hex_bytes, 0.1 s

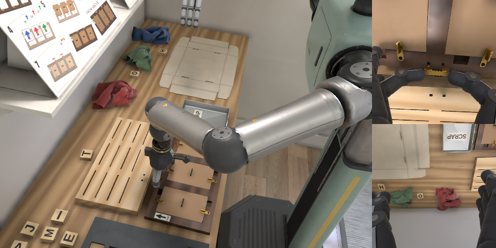R 66 556 1196, 0 100 0, -15 0 -99, 126, tips 0 -75 145, 23 74 147, 0 74 147, -23 74 147. L -16 922 717, 0 100 2, -23 2 -97, 29, tips 0 28 129, 23 -79 145, 0 -19 131, -23 -84 143. Base. Camera 963, 5 68 73, 100 -8 0

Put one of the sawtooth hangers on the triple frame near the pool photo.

800800800800800800000800800800800800800800800800800800800800800800800800800E2E800800800800800800800800800800814808800800800
